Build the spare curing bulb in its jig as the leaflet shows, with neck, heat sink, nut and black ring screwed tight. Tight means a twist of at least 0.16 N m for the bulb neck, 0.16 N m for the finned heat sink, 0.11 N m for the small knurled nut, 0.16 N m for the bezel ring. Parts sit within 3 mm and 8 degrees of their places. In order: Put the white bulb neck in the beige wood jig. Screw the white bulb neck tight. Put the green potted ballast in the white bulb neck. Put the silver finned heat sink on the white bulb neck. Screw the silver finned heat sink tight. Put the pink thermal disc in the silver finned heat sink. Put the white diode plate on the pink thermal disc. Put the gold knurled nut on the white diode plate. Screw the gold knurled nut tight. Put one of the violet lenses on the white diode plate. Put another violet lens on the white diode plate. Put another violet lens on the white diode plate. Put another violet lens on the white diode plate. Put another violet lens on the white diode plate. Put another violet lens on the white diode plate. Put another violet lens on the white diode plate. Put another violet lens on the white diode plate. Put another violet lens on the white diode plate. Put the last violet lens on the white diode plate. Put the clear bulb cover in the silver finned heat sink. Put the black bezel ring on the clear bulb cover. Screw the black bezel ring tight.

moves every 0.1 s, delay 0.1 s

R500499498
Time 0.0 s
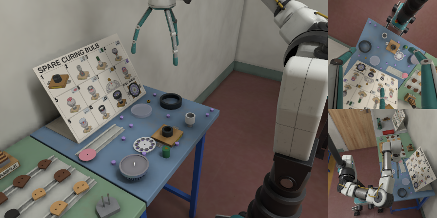C534 R502583458500600500444500417175t500404700i583548700m417548700e577527507

B500505500
B500518500
B500532500
B500539500
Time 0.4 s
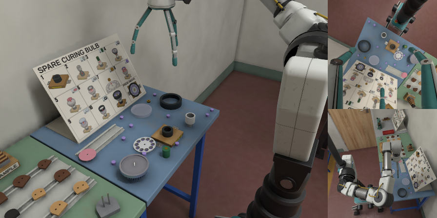C534 R500583455499600499444499417175t500404700i583548700m417548700e573526502

B500533500
B500518500
hold
hold
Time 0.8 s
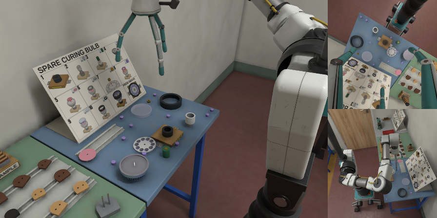C534 R492583443501600501444501417175t500404700i583548700m417548700e569527494

hold
hold
hold
hold
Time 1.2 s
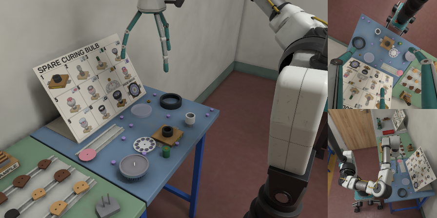C534 R494583447500600499444499417175t500404700i583548700m417548700e570527496

hold
hold
R501499499
hold
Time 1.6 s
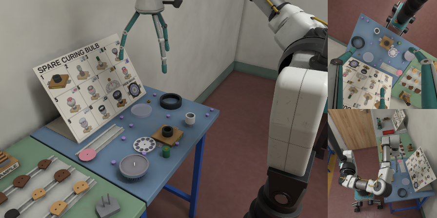C534 R493583445500600500444500417175t500404700i583548700m417548700e569527495

hold
hold
R500499498e506489497
Re510476492
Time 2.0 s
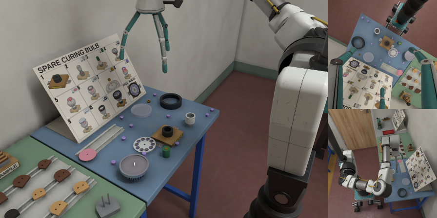C534 R494583446500600500444500417175t500404700i583548700m417548700e569526495

Re514466487
Re515463484
Re515463481
Re514464479
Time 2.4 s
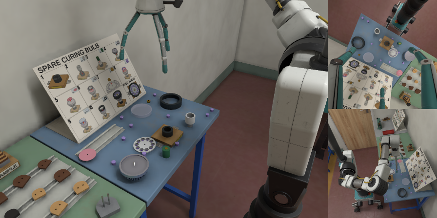C534 R494583446500600500444500417175t500404700i583548700m417548700e574513489

Re513465477
Re512465475
Re511466472
R501500499500499500500t500505500i495497500m505497500e508476479
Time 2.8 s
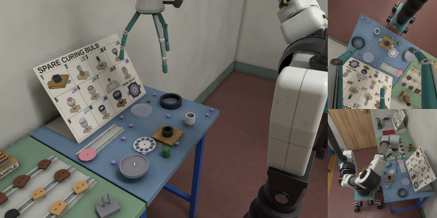C534 R494583446500600500444500417175t500404700i583548700m417548700e578500480

R503503499500497500500t500511500i491495500m509495500e505492493
R506508500500494500500t500512500i490494500m510494500e504505507
R509512501500491500500t500511500i491495500m509495500
R511515501500488500500t500511500i490495500m510495500
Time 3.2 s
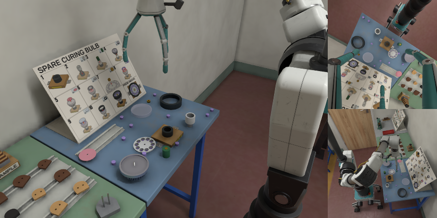C534 R496586446500600499451500413149t500419700i570540700m430540700e580499479

R513518500500485500500t500511500i491495500m509495500
R514521501500483500500t500511500i491494500m509494500
R516523502500482500500t500511500i491494500m509494500e508513516
R516524502501481500500t500511500i490494500m510494500
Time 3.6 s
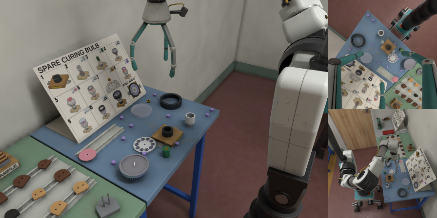C534 R501594447500600499470500405120t500434700i558533700m442533700e582503484

R517524501501481500500t500511500i490495500m510495500
R517525501500481500500t500511500i490495500m510495500
R516525502500481500500t500511500i490494500m510494500
R517524502500481501500t500512500i490494500m510494500e510516515
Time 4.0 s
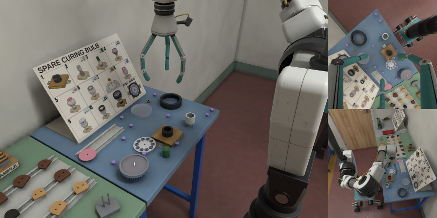C534 R506603448500600500492500400091t500449700i545526700m455526700e584508489

R517524501500481501500t500512500i490494500m510494500e510515514
R517524501500481500500t500512500i490494500m510494500e510515514
R516524502500481500500t500512500i490494500m510494500e508517514
R516525502500481500500t500505500i495497500m505497500
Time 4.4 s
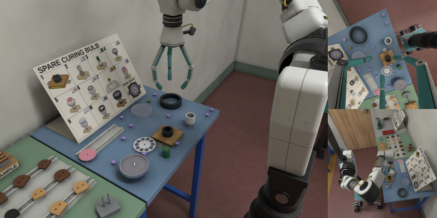C534 R511611449500600500513500401065t500463700i534520700m466520700e587513494

R516524502500481500500t500504500i495497500m505497500
R517524501500482500500t500504499i495497499m505497499
R517524502500482500500t500512497i486492496m514492496
R517525502500481500500t500503499i497498499m503498499e509517511
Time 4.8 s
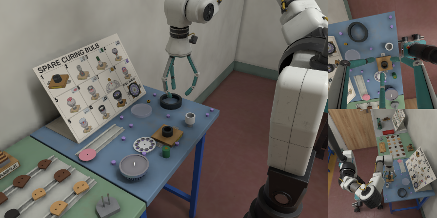C534 R517619450500600499535500406047t500470699i526515698m474515698e590519498

R517525502501481500500t500496501i503502501m497502501
R516524502501481500500
R516524501500481500500e509514509
R514523495499481500500e500486492
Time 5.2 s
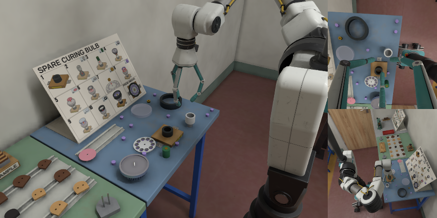C534 R523628451500600500555500417054t500467700i529517699m471517699e592524501

R512519495499485500500e489440460
R508512500501490500500e484419441
R505507506501493500500e487436447
R504505506501495500500e493468470
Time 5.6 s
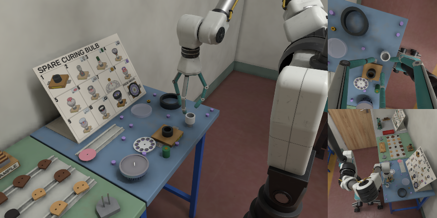C534 R526634451501600500567499426054t500467700i529517699m471517699e587503486

Re497490489
hold
hold
hold
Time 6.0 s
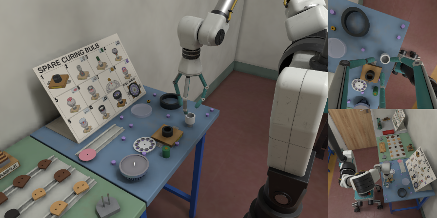C534 R527635452501600500569499428054t500467700i529517699m471517699e586500482

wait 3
R500499498
R500498497e499499499
Re499498498
hold
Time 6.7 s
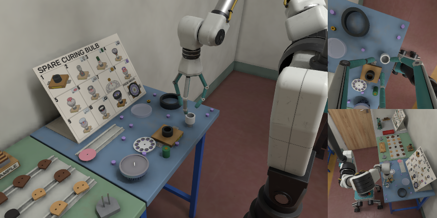C534 R527635452501600500569499428054t500467700i529517699m471517699e586499482

hold
hold
hold
R500499500 B499501500
R499499502 B497503500
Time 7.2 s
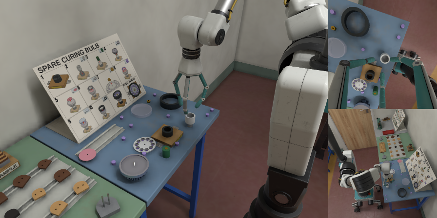C534 R527635452501600500569499428054t500467700i529517699m471517699e586499481

R498499505 B495504500
R496499506e506509511 B493505500
R495499509 B491506500
R495499512 B489507500
